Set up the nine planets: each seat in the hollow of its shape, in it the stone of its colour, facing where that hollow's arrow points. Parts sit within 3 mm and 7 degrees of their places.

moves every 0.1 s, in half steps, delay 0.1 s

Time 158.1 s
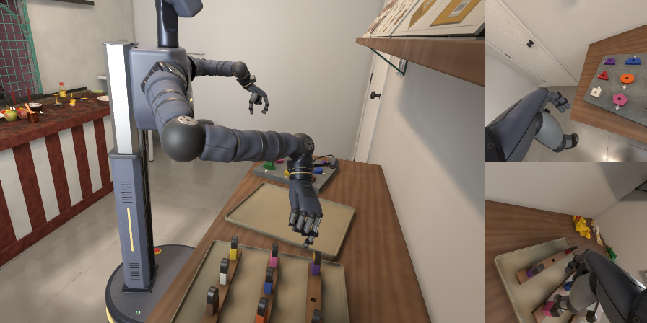C522 R545615407484599498517501402032t515514624i515579625m506544574r490541566l478539560e473553404 L526588624500600500410500457051t515487624i524421625m506420625r490460566l479461560e450545675

R502510395499542499500
R502510395497542497500
R502510395497542497500
R503508397499542496500
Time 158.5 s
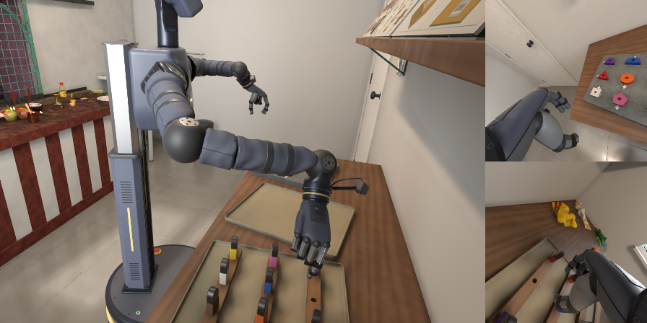C522 R545617386486599502489500401032t515514624i515579625m506544574r490540566l478539560e475554405 L526588624500600500410500457051t515487624i524421625m506420625r490460566l479461560e450546675

R505508407499538496500
R503508422497532497500
R502508448497522500500
R502506470497512500500
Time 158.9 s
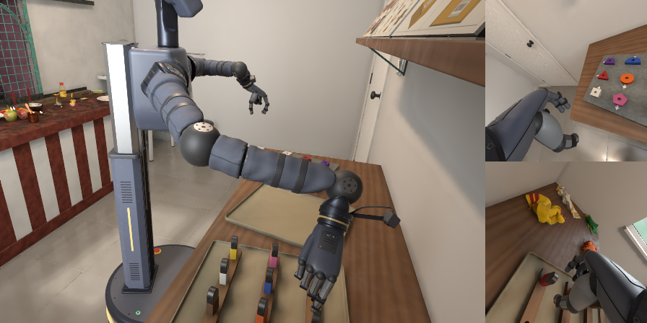C522 R546619366489599506461501408032t515514624i515579625m506544574r490540566l478539560e484558410 L526588624500600500410500457051t515487624i524421625m506420625r490460566l479461560e450546675

R502506490
R501506499
hold
hold
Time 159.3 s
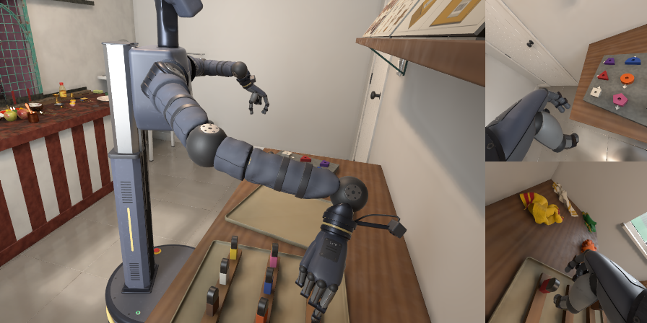C522 R546621364489599505459500409032t515514624i515579625m506544574r490541566l478539560e486558411 L526588624500600500410500457051t515487624i524421625m506420625r490460566l479461560e450546675

hold
hold
hold
R501508501500498500500t500506500i500495500
R501518501500496500500
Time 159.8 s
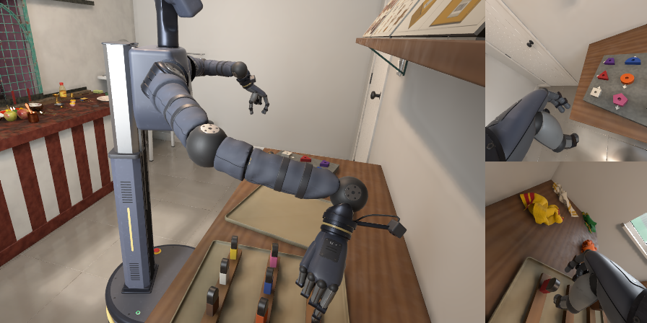C522 R546621365489599505460500409031t515515624i515578625m506544574r490540566l478539560e486559411 L526588624500600500410500457051t515487624i524421625m506420625r490460566l479461560e450546675

R503526500500496500500i500495500
R503532500500496500500t500504500i500495500e506506506
R503530503t500504500
R501522501t500504500i500496500
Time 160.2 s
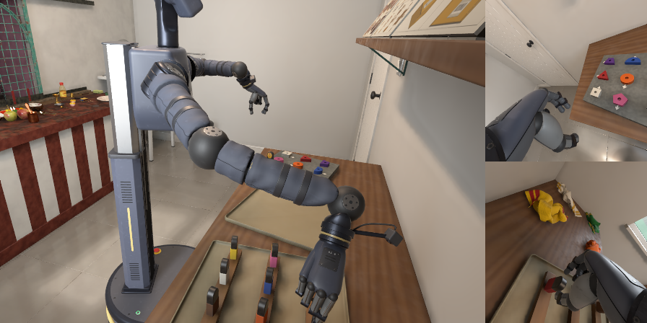C522 R547628365489599505462500407021t515522625i515572625m506544574r490540566l478539560e487560412 L526588624500600500410500457051t515487624i524421625m506420625r490460566l479461560e450546675

R499516501t500504500i500495500
R500510500t500505500
R500506500t500505500i500495500
Rt500505500i500495500
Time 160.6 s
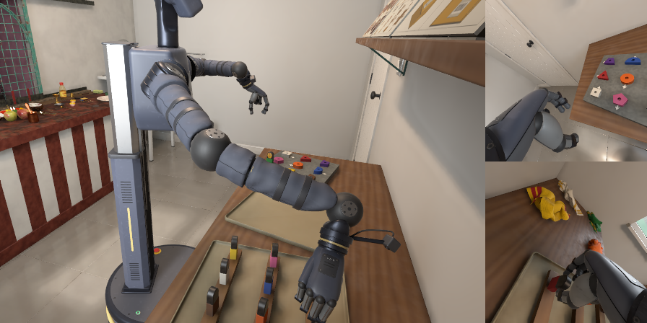C522 R547630365489599505462500407014t515526625i515567626m506544574r490540566l478539560e488561413 L526588624500600500410500457051t515487624i524421625m506420625r490460566l479461560e450546675

Rt500503499i500497499
Rt500508498i501492498m500500498r500500498l500500498
Rt501514496i502486496m500500497r500500497l501500497
Rt501516495i502485495m500500497
R500498500t501516495i502484495m500500497r500500497l501501497
R500488500m500500497r500500497
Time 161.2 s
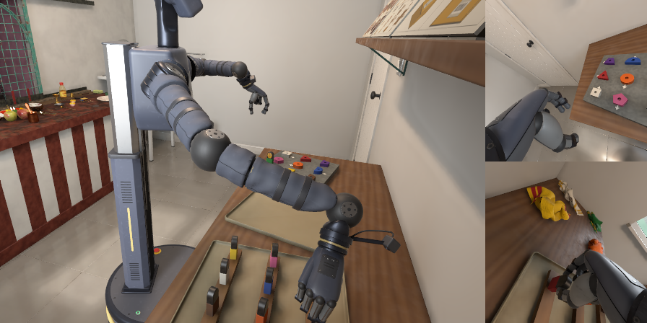C522 R546630365489599505462500407012t515528624i515566625m506544571r490540563l479539557e488561413 L526588624500600500410500457051t515487624i524421625m506420625r490460566l479461560e450546675

R501478501t501516496m500500497l501501498
R500468503500498500500m500500497r500500497l500500498
R498460507500494500500
R497468523501482499500m500500497r500501497l500500498
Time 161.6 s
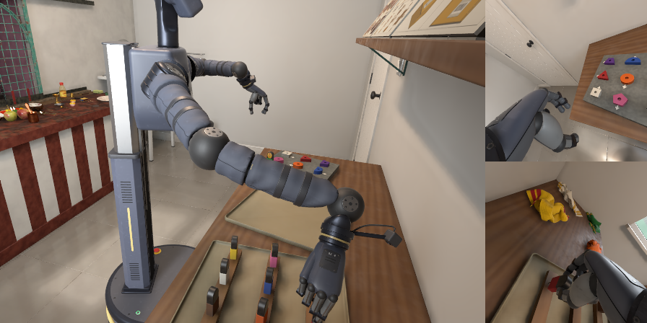C522 R547626365489599504463500407012t515528624i515566625m507544568r490540561l479540554e486560412 L526588624500600500410500457051t515487624i524421625m506420625r490460566l479461560e450546675

R495478544501468499500
R490480565500452500500m500500497r500501498l500501498
R489476580500442500500
R488468589500436500500
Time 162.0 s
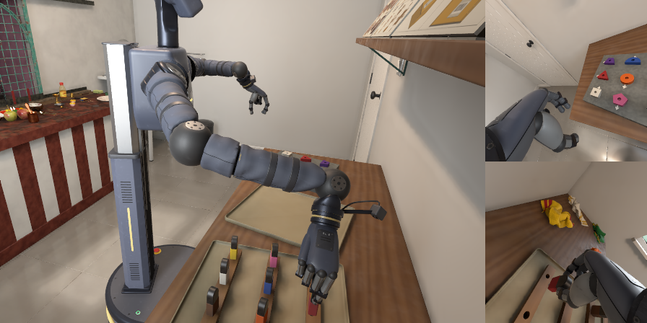C522 R545620376488599501491500400012t515528624i515566625m507544564r490541557l479541552e472553403 L526588624500600500410500457051t515487624i524421625m506420625r490460566l479461560e450546675

R488458592501434501500m500501499r499501499l500501499
R488444589501436501500
R490434585503438500500
R490436585503438500500
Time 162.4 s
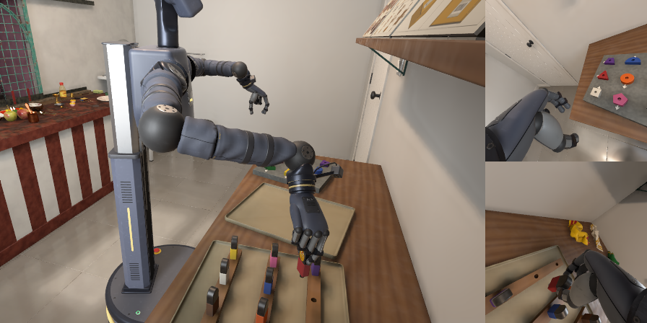C522 R543609396489599495539499408012t515528624i515566625m507545563r490542556l478542551e460543399 L526588624500600500410500457051t515487624i524421625m506420625r490460566l479461560e450546675

R488448586500436500500
R488468589500434500500
R490486590501434501500
R490496590503434500500
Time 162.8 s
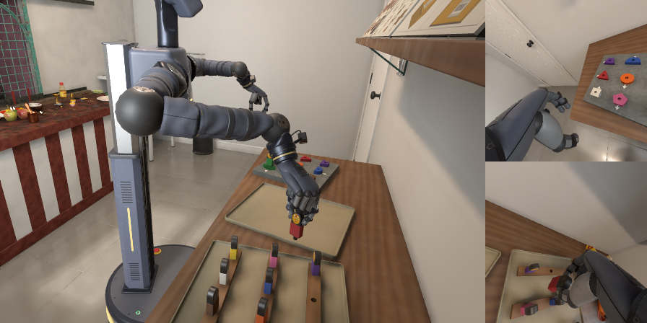C522 R540600415493599490578499438012t515528624i515566625m507545563r490542556l478542551e453536398 L526588624500600500410500457051t515487624i524421625m506420625r490460566l479461560e450546675

R490498590503432500500
R490500590501432499500
R490500587501434499500
R490500579501440501500
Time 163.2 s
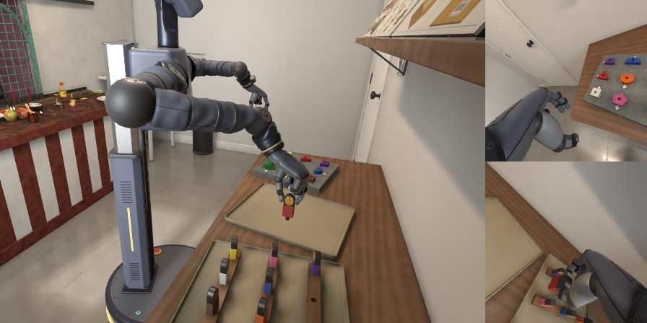C522 R538600433498599488598500478012t515528624i515566625m507545563r490542556l478542551e450534398 L526588624500600500410500457051t515487624i524421625m506420625r490460566l479461560e450546675

R492500566500450500500
R496500545501466499500
R499498525503482500500
R501498510503492500500
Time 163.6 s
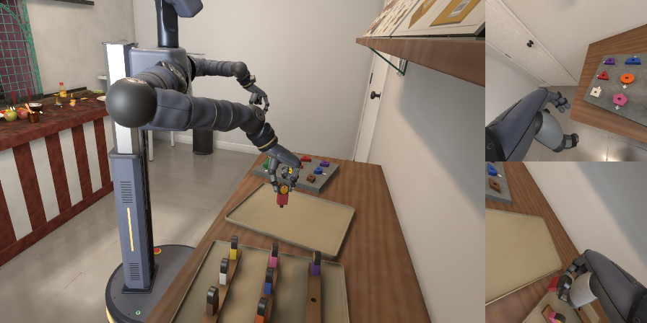C522 R536600447502599488599500515012t515528624i515566625m507545563r490542556l478542551e451534398 L526588624500600500410500457051t515487624i524421625m506420625r490460566l479461560e450546675

hold
R499500499500500500500
hold
R500500500 B500500501
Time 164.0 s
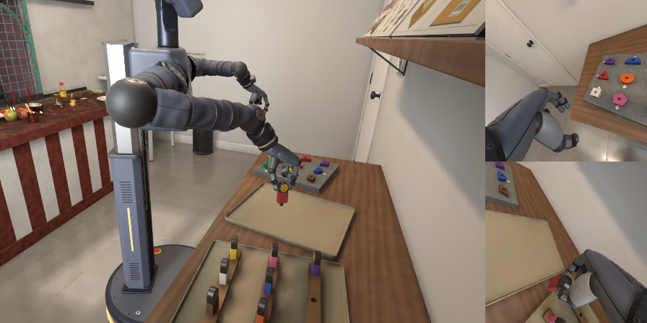C522 R536600448502599489598500519012t515528624i515566625m507545563r490542556l478542551e451534398 L526588624500600500410500457051t515487624i524421625m506420625r490460566l479461560e450546675

B500500505
B500500512
B500500520
B500500528
